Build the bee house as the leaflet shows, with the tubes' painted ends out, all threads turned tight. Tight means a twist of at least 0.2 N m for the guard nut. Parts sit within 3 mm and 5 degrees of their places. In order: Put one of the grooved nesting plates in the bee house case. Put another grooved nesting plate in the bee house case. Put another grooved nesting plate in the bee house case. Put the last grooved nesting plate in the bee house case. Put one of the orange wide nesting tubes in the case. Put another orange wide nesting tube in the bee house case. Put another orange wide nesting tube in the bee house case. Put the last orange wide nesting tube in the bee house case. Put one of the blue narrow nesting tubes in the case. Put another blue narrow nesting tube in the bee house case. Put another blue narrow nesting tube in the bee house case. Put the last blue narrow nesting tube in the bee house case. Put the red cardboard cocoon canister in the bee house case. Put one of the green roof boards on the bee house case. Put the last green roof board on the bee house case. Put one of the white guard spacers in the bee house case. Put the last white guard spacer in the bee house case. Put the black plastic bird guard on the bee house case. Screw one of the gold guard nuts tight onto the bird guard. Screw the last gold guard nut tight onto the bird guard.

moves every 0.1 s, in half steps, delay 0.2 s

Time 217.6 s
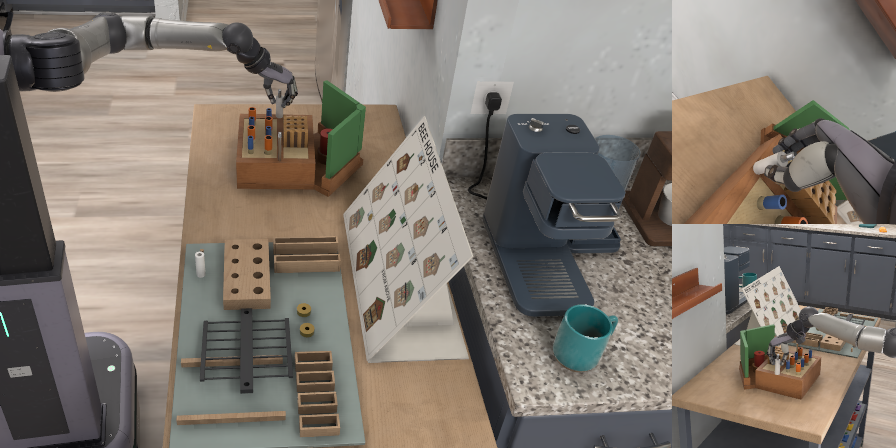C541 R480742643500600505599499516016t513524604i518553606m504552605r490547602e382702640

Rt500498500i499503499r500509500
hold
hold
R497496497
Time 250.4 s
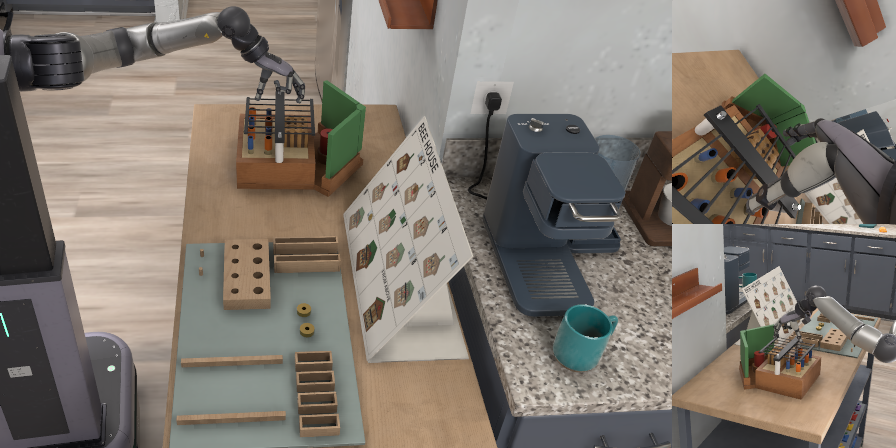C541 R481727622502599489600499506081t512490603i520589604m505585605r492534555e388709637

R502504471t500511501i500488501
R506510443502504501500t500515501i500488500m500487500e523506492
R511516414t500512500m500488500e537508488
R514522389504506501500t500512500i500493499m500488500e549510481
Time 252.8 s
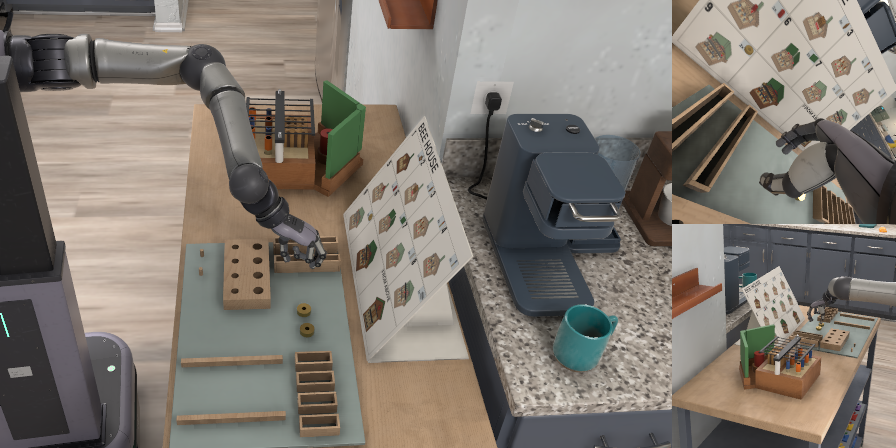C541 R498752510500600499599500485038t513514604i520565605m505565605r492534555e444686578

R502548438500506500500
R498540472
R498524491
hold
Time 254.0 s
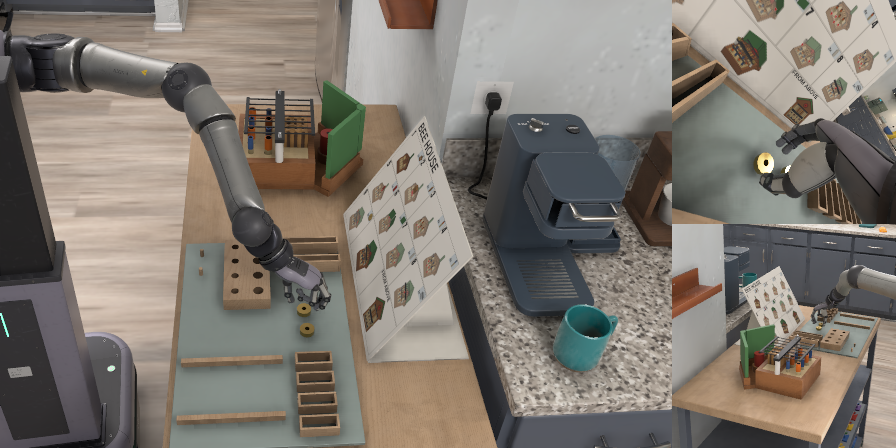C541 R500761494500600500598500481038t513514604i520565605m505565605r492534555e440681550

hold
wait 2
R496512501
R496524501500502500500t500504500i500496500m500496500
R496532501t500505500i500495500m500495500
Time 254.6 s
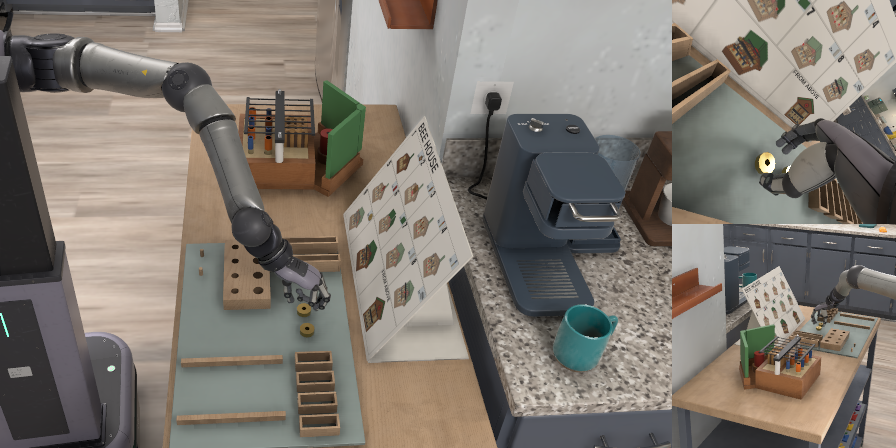C541 R500761495500600500598500481038t513514604i520565605m505565605r492534555e440682550

R498530499i500495500m500495500
R496520499t500504500i500495500m500495500
Rt500504500i500495500m500495500
Rt500504500i500495500m500495500
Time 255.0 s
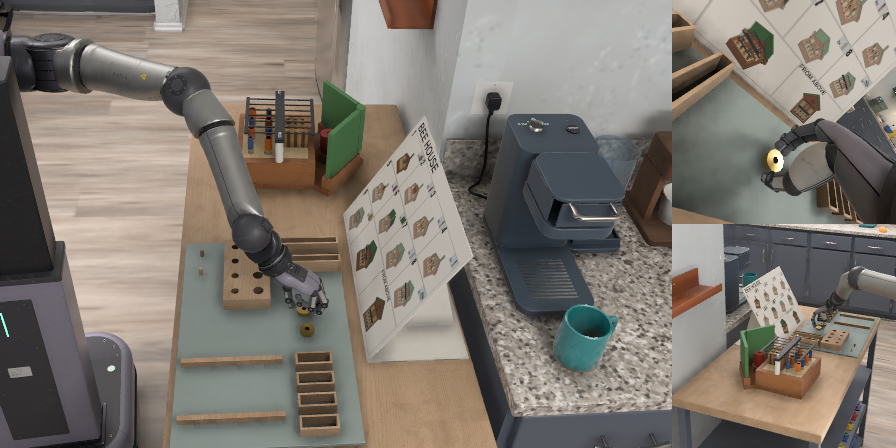C541 R500766495500600500598500480029t513518604i520560605m505560605r492534555e440683549

Rt500504500i500495500m500495500
R498500499t500501500i500499500m500499500
R498498499t500505499i500498499m500498499
R498492499t501510498i499497499m500496498r500500498
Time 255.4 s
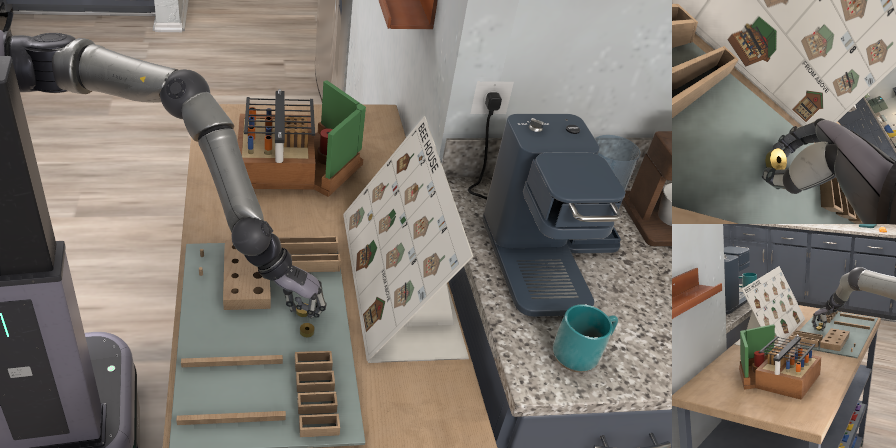C541 R499767495500600500598500480023t513521605i520556606m505556606r492534555e440684548

R498484499t501513497i499495499m500495498
R498480499i499495499r500500497
R496480499i499493498m500493498
R496484499r500500498
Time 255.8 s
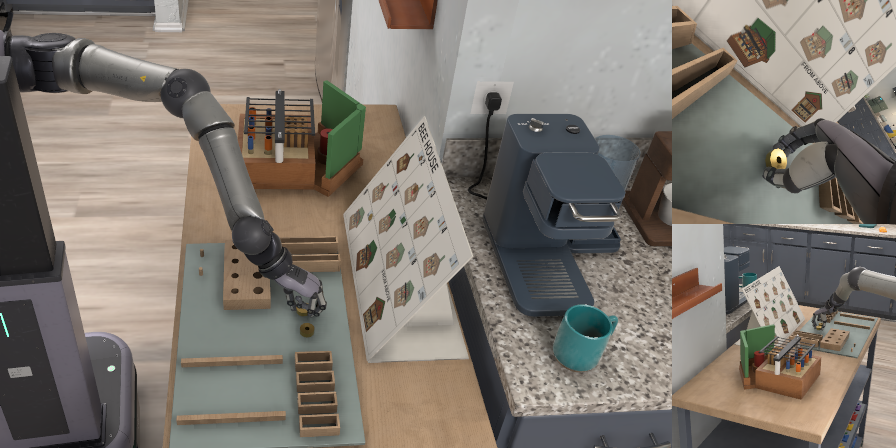C541 R500766495500600500598500480021t513522605i520555605m505556605r492534554e440683549

Rr500500498
Rt501512497r500500498
hold
Rr500500498
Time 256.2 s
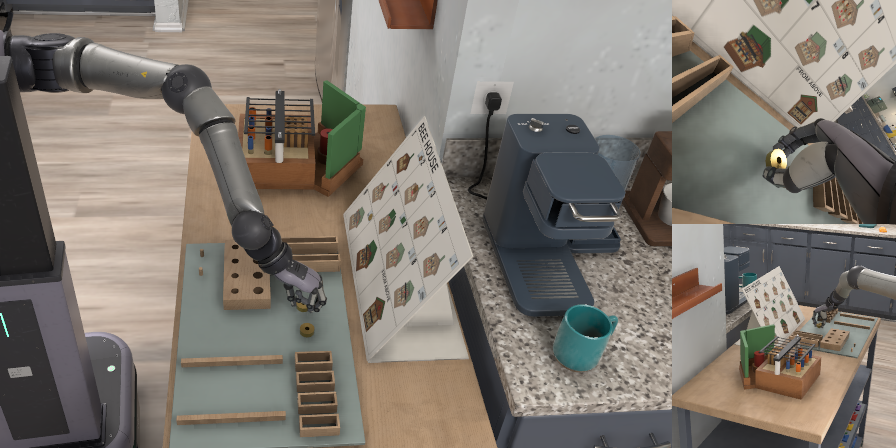C541 R500763495500600500598500480020t513522605i520554605m505555606r492534551e440682550

R496498501500498500500
R495492517500494500500
R493486538500490500500i499495499r500501498
R490474570500482500500
R485466594500474500500
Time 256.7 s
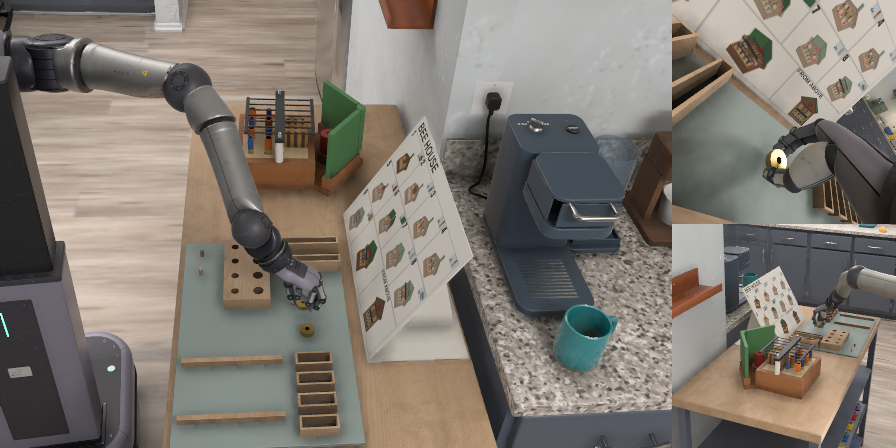C541 R499762498500600500599500483020t513522605i520555605m505555606r492534549e441681553

R481458613500468500500
R479456621499466502500t500512497r500501499
R477456625499466502500
R477458625499466502500e472600629
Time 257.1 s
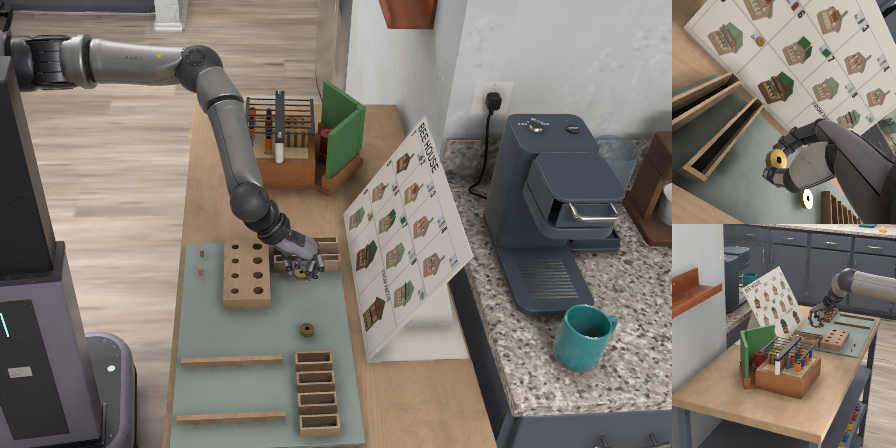C541 R497755516500600499600500500020t513522605i520555606m505555606r492535547e444684575

R479456627502466501500e462588608
R480452630502464501500
R482452630502464501500
R482452630502464501500
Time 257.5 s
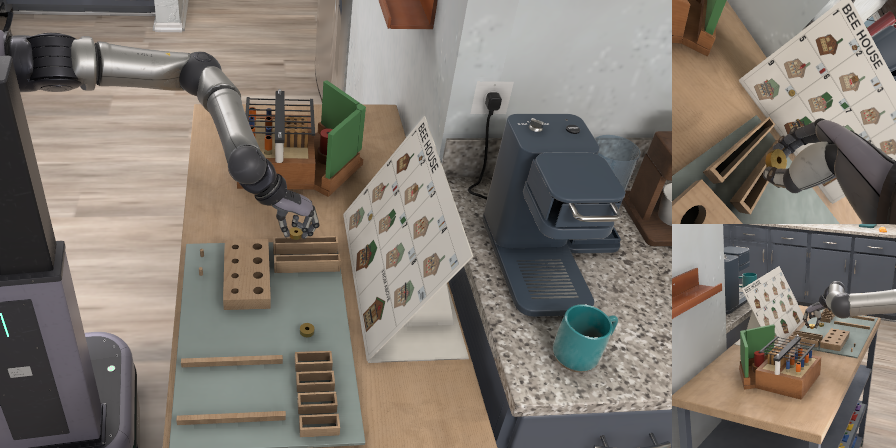C541 R494749534500600498598501517020t513522605i520555605m505555606r492536546e440698592

R483454628502464501500
R483452628502464501500e457506567
R481454628502464501500e460480570
R480452630502464501500e459456573
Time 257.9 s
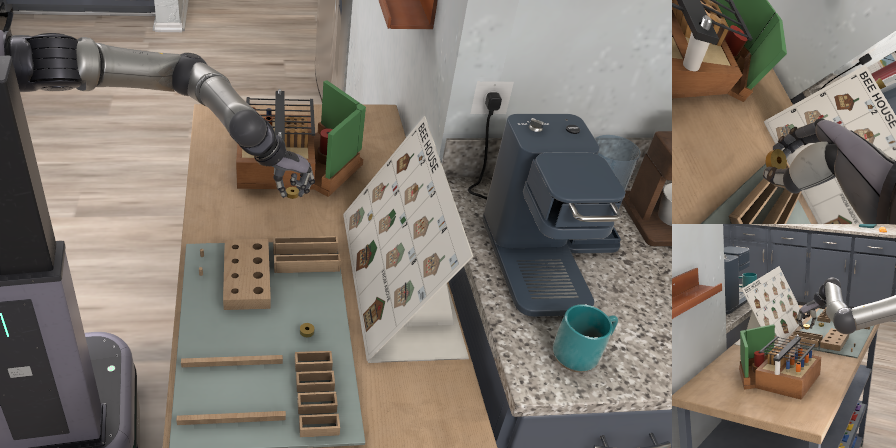C541 R491741557500600497592501538020t513522605i520555605m505555606r492536546e432706606

R481450628502464501500e458446571
R481450626502464501500e455444566
R482450624502466501500e454454557
R481452626502466501500e454454551
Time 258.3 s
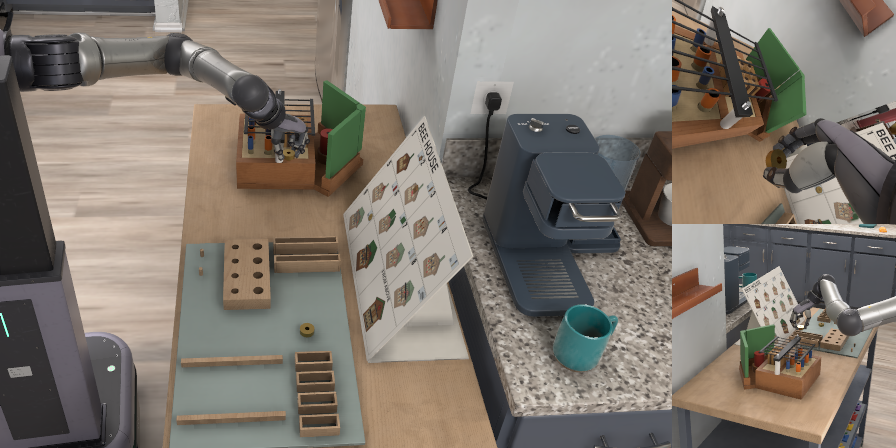C541 R488733580500600497582502557020t513522605i520555605m505555606r492536546e424701618

R481450626500466500500e453456545
R481452626500464500500
R480452623500464500500e454464534
R480452623500464500500e458458529
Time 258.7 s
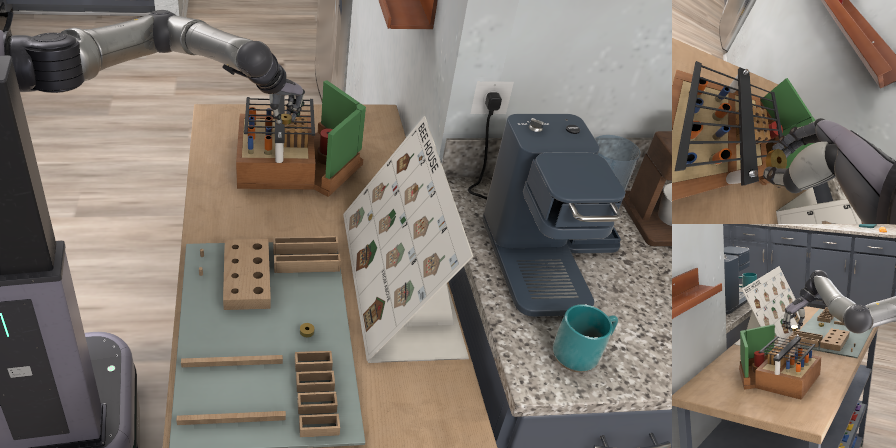C541 R485724605500600497567502574020t513522605i520555605m505555606r492536546e413692630

R481452626500466500500e461460526
R482454624501464498500e468472517
R481474620500462500500e478488512
R483498607502460501500e485496508
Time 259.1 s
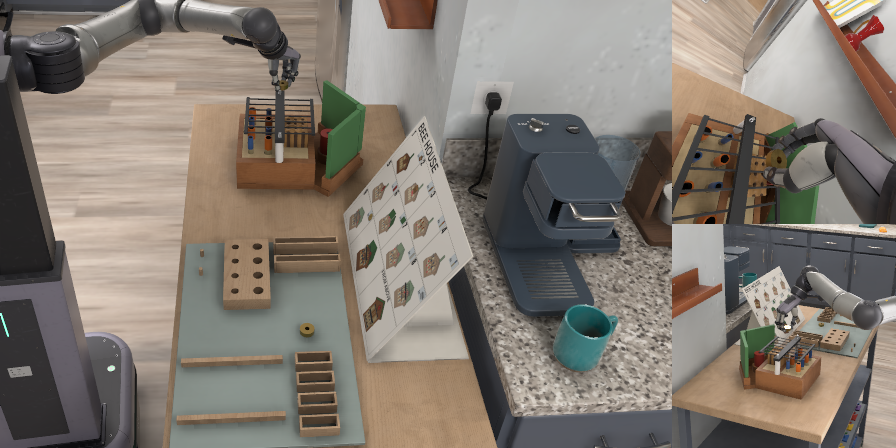C541 R482717624501600497552502586020t513522605i520555605m505555606r492536546e407686634

R487542578502460501500
R491574545501462498500
R495580517501472498500e512536493
R497564503501482498500
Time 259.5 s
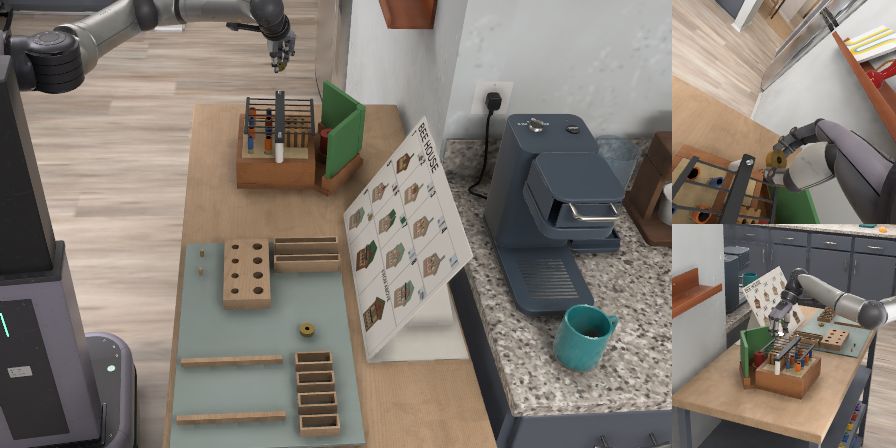C541 R480720642502600497527502596020t513522605i520555605m505555606r492536546e404686636

R499536498
R497516497500496500500
hold
Rt502512497
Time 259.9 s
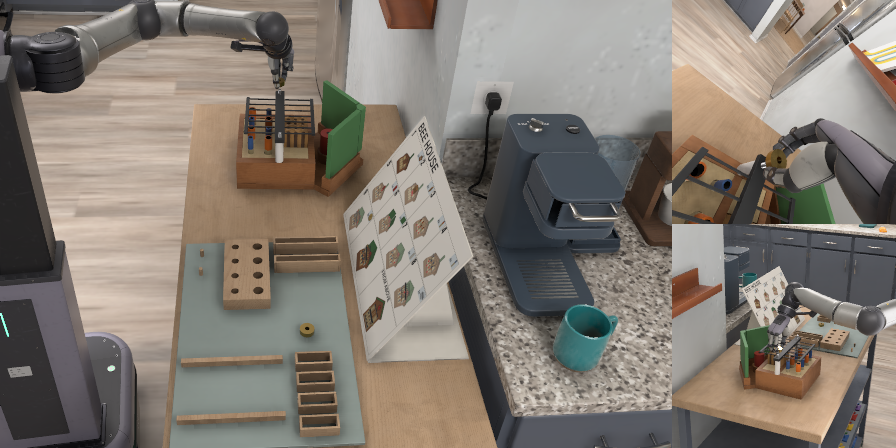C541 R480729643503600497520502598020t513522605i520555605m505555606r492536546e404690635

hold
hold
hold
hold
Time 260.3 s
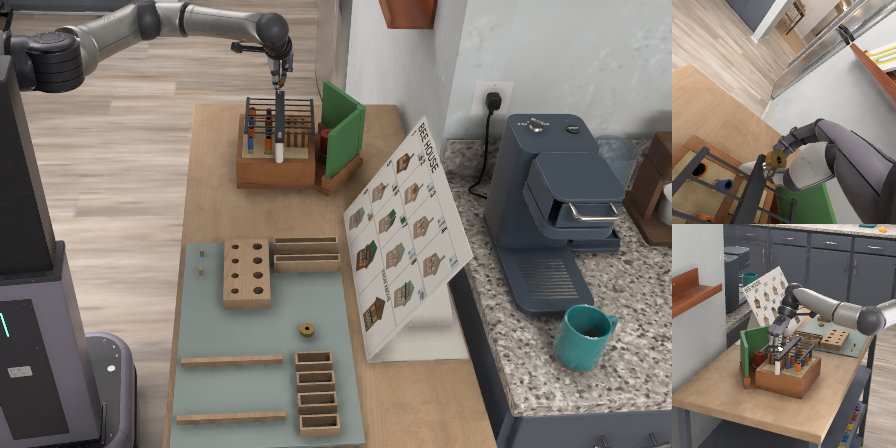C541 R479729643502600497519502598020t513522605i520555606m505555606r492536546e404690635

hold
R499496496
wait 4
R501502496502500501500
R502506494504500501500
R502510494
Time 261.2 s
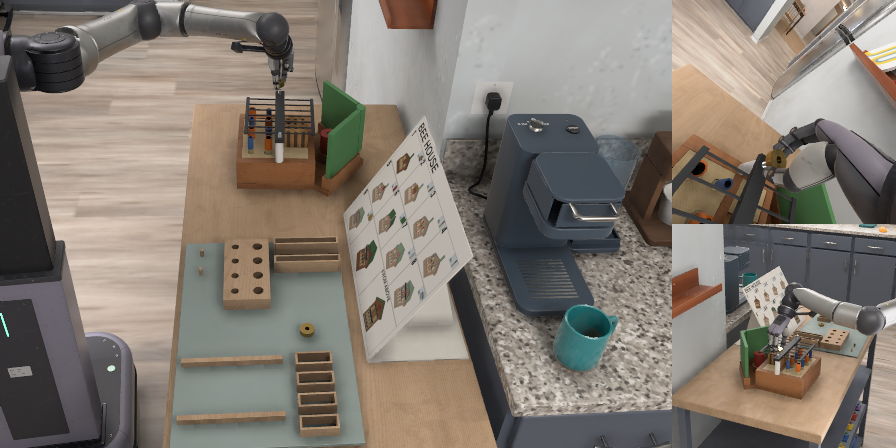C541 R480729643502600497519502598020t513522605i520555606m505555606r492536546e405690635

R501510496
R499510498
R498510499
R497498497t500512497i500495499
